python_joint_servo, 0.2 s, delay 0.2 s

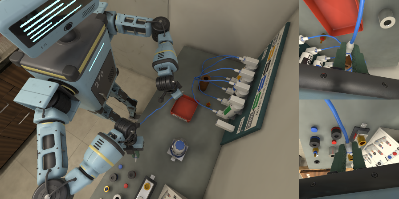R joints 99 64 -104 133 61 -99 147, 350 -353 177, 15 -42 -90, 97 24 5, 13. L joints 96 8 -97 86 64 -96 122, 501 34 183, 31 29 -90, -68 73 0, 13. Torso joints 503. Base. Camera 519 -373 935, -21 40 -89, 96 25 -12
right.servo_j([1.721, 1.117, -1.823, 2.316, 1.065, -1.726, 2.573])
right.gripper.move(0.013)
left.servo_j([1.682, 0.133, -1.691, 1.504, 1.126, -1.674, 2.132])
left.gripper.move(0.013)
torso.move(0.503)
base.move(0.000, 0.000, 0.000)

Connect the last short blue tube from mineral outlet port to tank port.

right.servo_j([1.828, 0.908, -1.748, 2.208, 1.175, -1.735, 2.330])
right.gripper.move(0.000)
left.servo_j([1.765, 0.172, -1.663, 1.493, 1.147, -1.576, 1.785])
left.gripper.move(0.000)
